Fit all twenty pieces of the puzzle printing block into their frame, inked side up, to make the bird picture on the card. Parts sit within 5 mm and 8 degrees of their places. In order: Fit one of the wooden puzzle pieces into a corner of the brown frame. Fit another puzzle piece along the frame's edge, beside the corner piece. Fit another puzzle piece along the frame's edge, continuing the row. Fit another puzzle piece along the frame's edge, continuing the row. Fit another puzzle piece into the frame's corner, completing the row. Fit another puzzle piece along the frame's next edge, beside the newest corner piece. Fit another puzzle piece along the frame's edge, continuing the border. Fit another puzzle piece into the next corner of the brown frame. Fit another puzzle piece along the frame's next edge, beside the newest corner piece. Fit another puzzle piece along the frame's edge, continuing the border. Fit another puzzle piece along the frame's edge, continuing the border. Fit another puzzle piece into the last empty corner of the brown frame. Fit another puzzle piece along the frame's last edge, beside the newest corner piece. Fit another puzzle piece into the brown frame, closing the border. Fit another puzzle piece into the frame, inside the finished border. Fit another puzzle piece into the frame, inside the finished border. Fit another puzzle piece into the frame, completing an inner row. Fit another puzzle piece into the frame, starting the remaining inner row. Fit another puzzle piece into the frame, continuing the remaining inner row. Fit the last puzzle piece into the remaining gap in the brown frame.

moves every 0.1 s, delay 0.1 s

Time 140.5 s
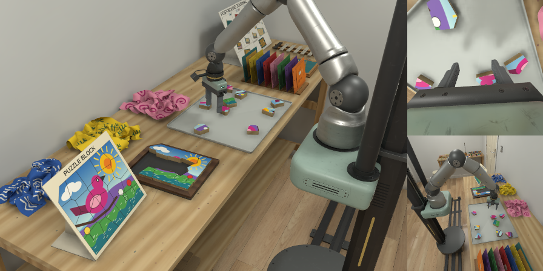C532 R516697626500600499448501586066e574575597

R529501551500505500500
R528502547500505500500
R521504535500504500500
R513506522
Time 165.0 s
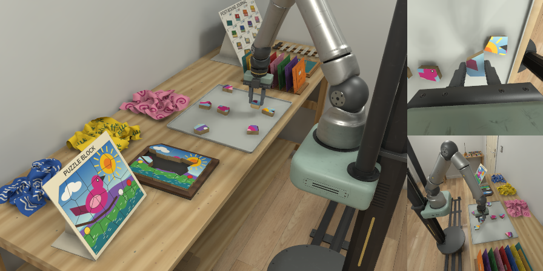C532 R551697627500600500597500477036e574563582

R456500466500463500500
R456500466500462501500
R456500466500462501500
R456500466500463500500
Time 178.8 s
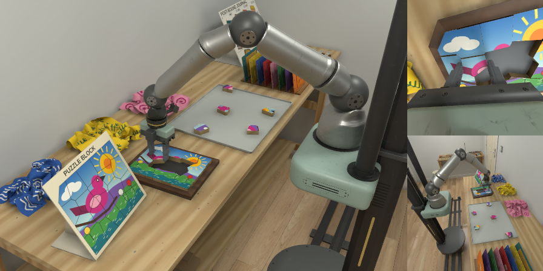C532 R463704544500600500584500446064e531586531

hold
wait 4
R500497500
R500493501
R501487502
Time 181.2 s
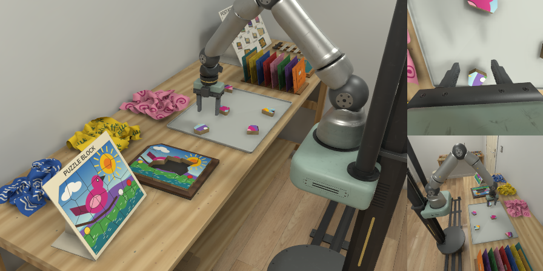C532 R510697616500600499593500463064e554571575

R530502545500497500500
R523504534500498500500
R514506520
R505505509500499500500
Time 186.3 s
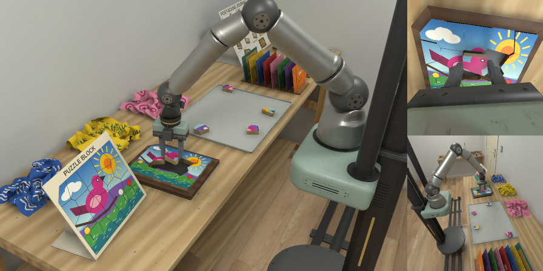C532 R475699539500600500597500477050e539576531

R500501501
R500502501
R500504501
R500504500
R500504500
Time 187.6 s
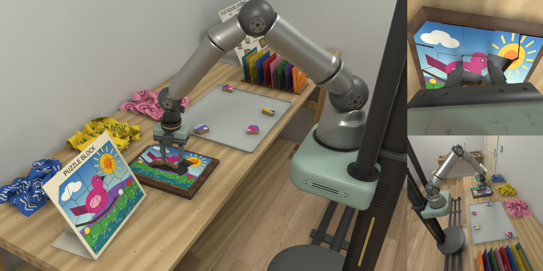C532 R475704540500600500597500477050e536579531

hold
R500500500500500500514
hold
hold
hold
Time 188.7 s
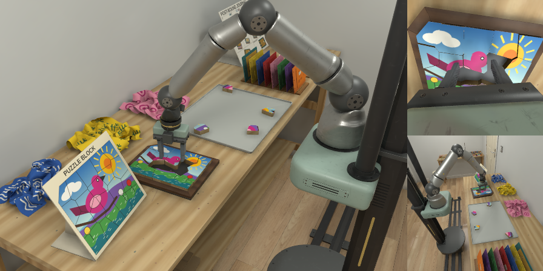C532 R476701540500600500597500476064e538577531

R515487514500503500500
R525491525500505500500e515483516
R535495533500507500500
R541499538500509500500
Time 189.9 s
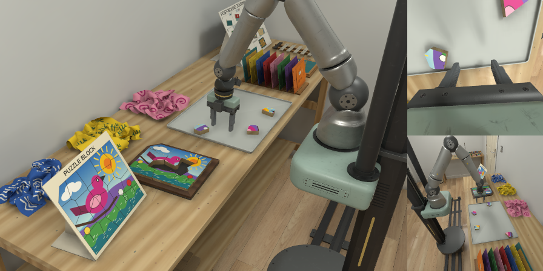C532 R524697587499600500583500444064e560560557

R543500541500509499500
R543500541500509499500
R543500540500509500500
R544500540500509500500
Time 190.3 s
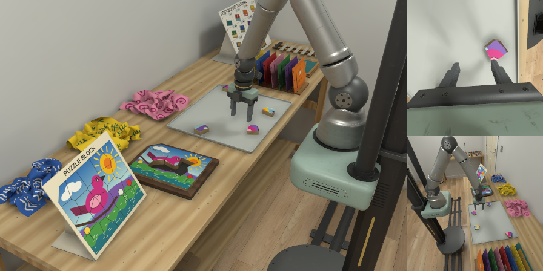C532 R543696605500600500575500433064e568559568

R544500541500509500500
R543501541500509500500
R542501540501508499500
R538502537501508499500e518505524
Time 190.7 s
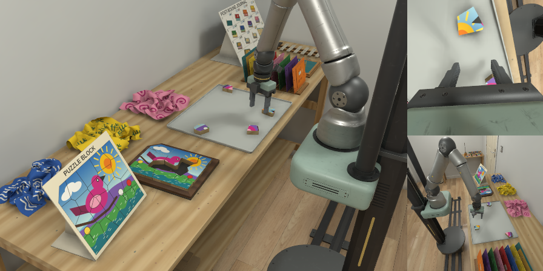C532 R562697623500600500565500424064e576560579

R528504527500506500500e514506520
R518506517500503500500e507506514
R508505507
R502503502500501500500
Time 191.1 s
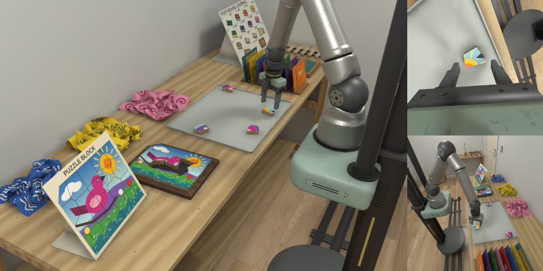C532 R571699632500600500560500420064e580562586

hold
hold
hold
R500504500
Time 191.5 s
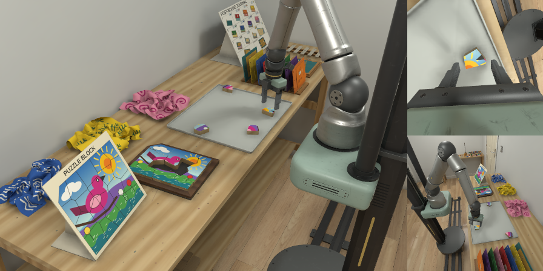C532 R571699632500600500560500420064e580563586

R501509500
R501512500
R500512499
R499509499
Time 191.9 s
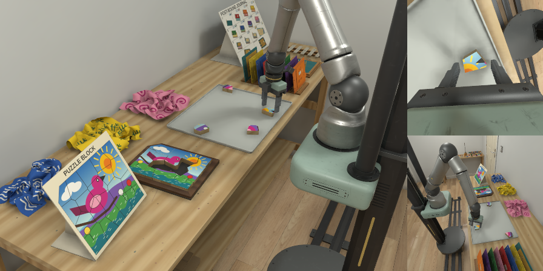C532 R571704632500600500560500420064e579565590

R500506500
R500502501501500500500
hold
hold
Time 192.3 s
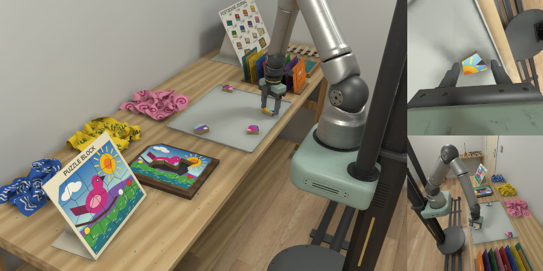C532 R571705632500600501560500420064e579566590

hold
R500500500500500500482
hold
hold
hold
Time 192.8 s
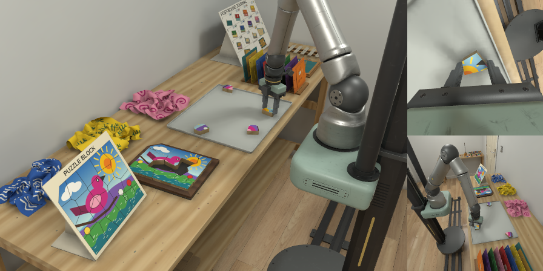C532 R571705632500600501560500420049e579566590

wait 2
R500496500
R500491499
R499484498500499500500
R496479496500496500500
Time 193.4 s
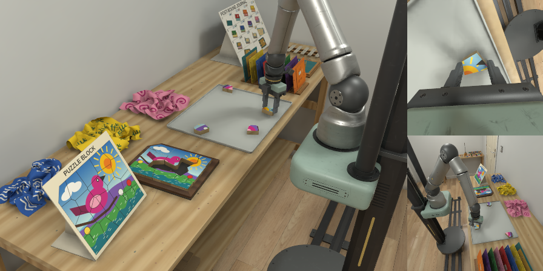C532 R571702631500600501560500420049e579564587

R488482487500487500500
R480488478500477500500
R472494469499469499500
R467498464499465499500
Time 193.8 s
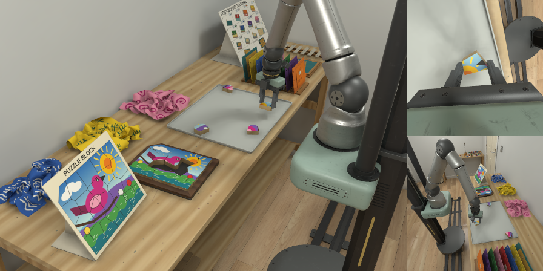C532 R564696624500600501578501438049e579559579

R465500462500463500500
R465500462500462501500
R465500461500462500500
R465501462500462500500
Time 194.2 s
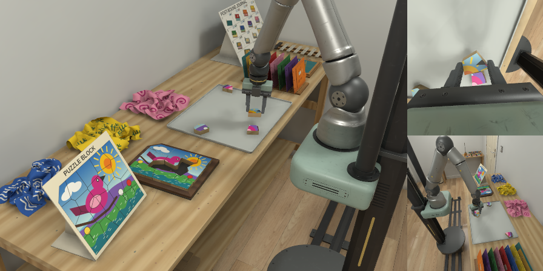C532 R549695607500600501600500491049e575557572

R465500462499462500500
R466500462499462500500
R465500462500462500500
R465500462500463500500
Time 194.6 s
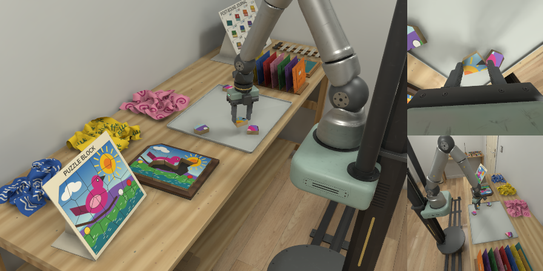C532 R534696590500600500587500548049e570557567

R465500462499463500500
R465500461499462500500
R465500462500462501500
R465500462500462501500
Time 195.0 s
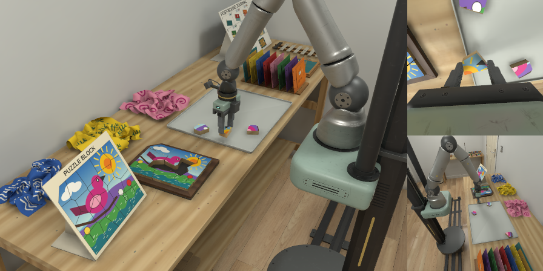C532 R518695572500600500546500589049e563559562

R466500462500462500500e484510498
R465500462500462500500
R465500462499463500500
R465500462499463500500
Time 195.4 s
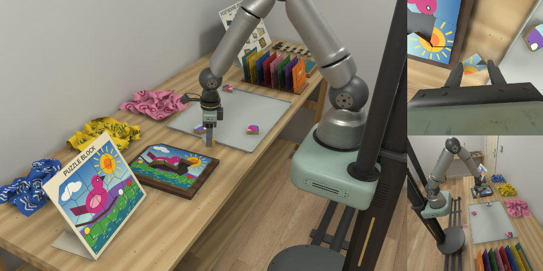C532 R503696555500600500489500599049e555565561

R466501463500463500500
R469503466500466501500
R477506474500475501500
R486507484500485500500
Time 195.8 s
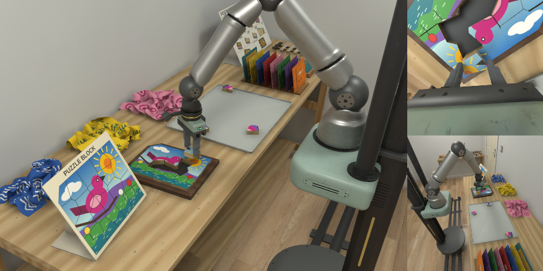C532 R489696540500600500440500580049e546572559

R493506493500493500500
R498504498
hold
hold
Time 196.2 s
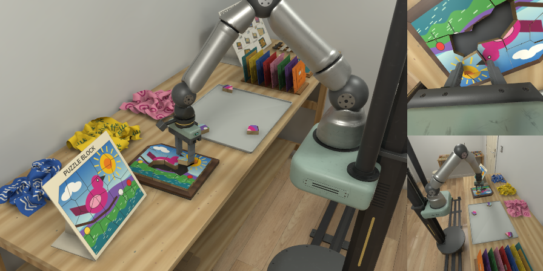C532 R487699537500600500432500573049e544574559

R500500500500500500500
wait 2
R500502501
R499504501
R499504501
R500504501
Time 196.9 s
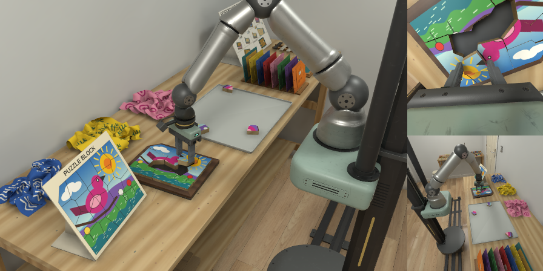C532 R486700537500600500432500573049e543575559

R500505500
R500505500
R500505500
R500505501
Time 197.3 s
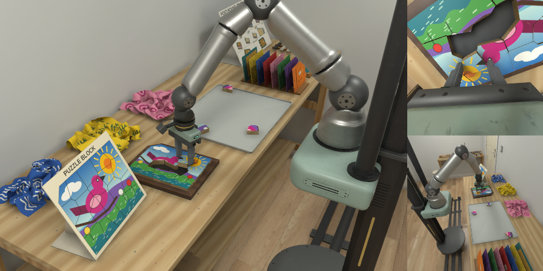C532 R486702537500600500432500573049e542576559

R500504501
R500504501
hold
hold
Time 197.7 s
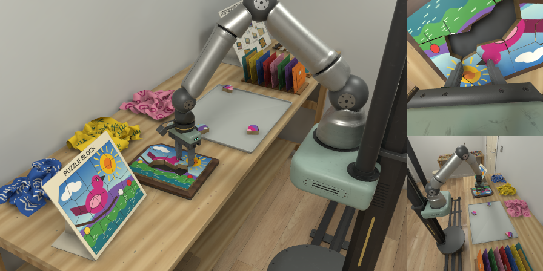C532 R486704537500600500432500573049e541577559

hold
R500500500500500500512
hold
hold
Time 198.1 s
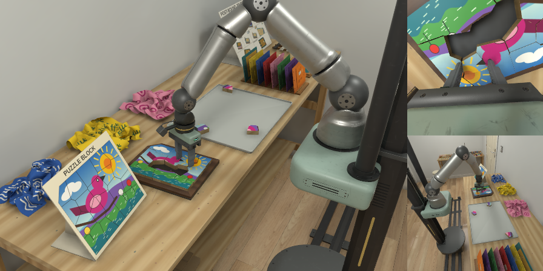C532 R486704537500600500432500573061e541577559

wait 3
R500497500
R500493500
R501488502
R501484506
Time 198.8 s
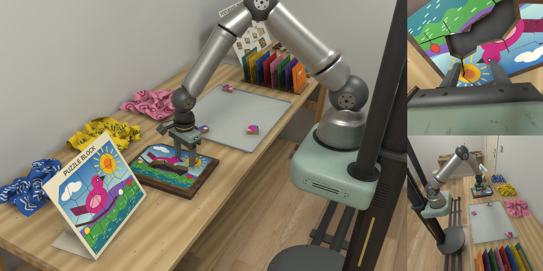C532 R486702537500600500432500573061e543575560

R504486518500501500500
R508492531500502500500
R510496543500503500500
R512499550500503500500
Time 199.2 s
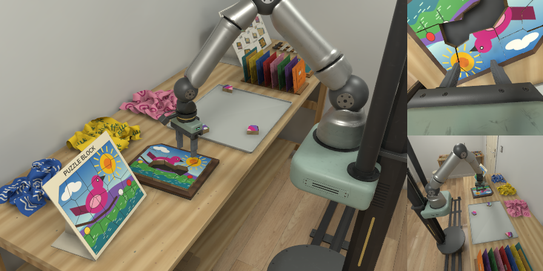C532 R489697548500600500434500575061e549572566

R513500554500503500500
R513500554500503500500
R513500554500504500500
R513500553500504500500
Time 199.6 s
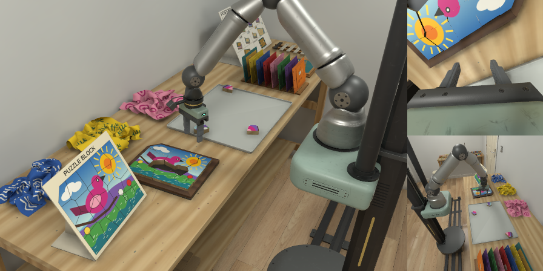C532 R494697571500600500437500578061e556571577

R512501552500503500500e516505526
R511502548500503500500e514507525
R508505535e509507518
R505506521501501500500
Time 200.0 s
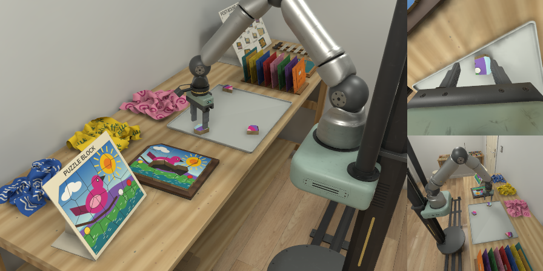C532 R499697593500600499442500581061e562574587

R502504510
R501503504
hold
hold
